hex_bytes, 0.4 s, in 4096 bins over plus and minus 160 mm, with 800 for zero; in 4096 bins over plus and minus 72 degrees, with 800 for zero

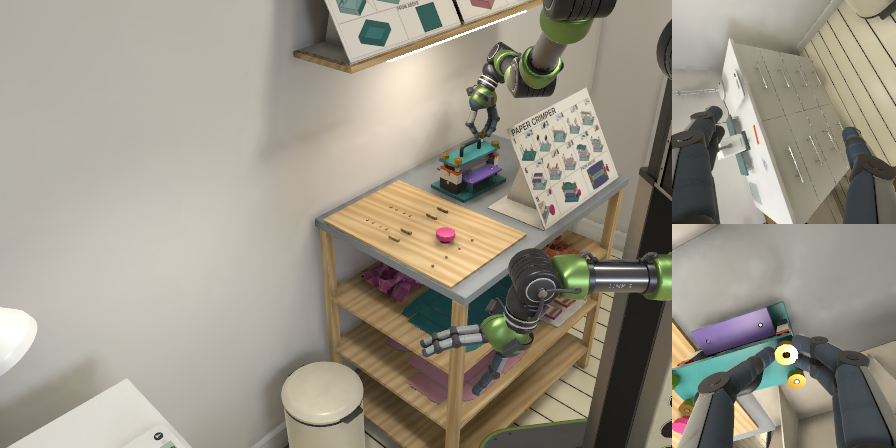R 414 849 1887, 3 100 0, 89 -3 45, 17, tips 0 -17 145, 12 17 146, -12 17 147. L 170 857 869, -76 65 -1, 64 76 1, 126, tips 0 75 145, 12 -74 147, -12 -74 147. Base. Camera 996, -3 52 85, 100 6 0

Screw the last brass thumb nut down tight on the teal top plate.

7F97FE86A800800800FC3800800800800800800800800800800800800800800800000800800800800800800800800800800800800
